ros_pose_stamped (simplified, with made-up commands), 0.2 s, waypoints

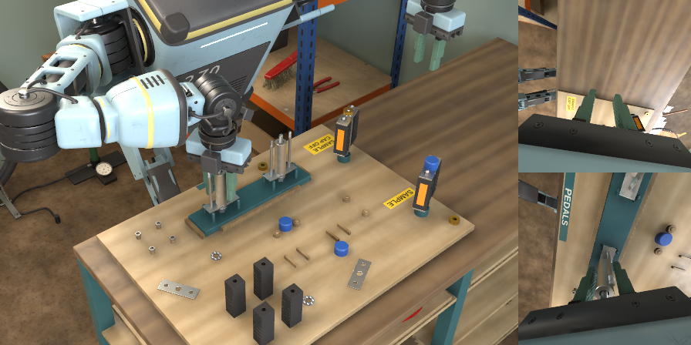R 380 -193 923, 0 0 -100, 86 51 0, 32. L 436 299 1058, 0 0 -100, 100 1 0, 32. Base. Camera 1187 -723 1762, -61 47 -64, 61 79 0
right_pose: {position: {x: 0.3804, y: -0.1933, z: 0.9228}, orientation: {x: -0.493, y: -0.870, z: 0.001, w: 0.000}}
right_gripper: {position: 0.0320}
left_pose: {position: {x: 0.4358, y: 0.2993, z: 1.0580}, orientation: {x: 0.702, y: 0.712, z: -0.001, w: 0.000}}
left_gripper: {position: 0.0318}
base: {forward: 0.0000, left: 0.0000, turn_left: 0.000}

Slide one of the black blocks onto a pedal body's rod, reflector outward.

right_pose: {position: {x: 0.3804, y: -0.1933, z: 0.9728}, orientation: {x: -0.495, y: -0.869, z: 0.001, w: 0.001}}
left_pose: {position: {x: 0.4366, y: 0.2985, z: 1.0588}, orientation: {x: 0.704, y: 0.710, z: 0.003, w: 0.003}}
left_gripper: {position: 0.0328}
base: {forward: 0.0000, left: -0.0001, turn_left: 0.000}
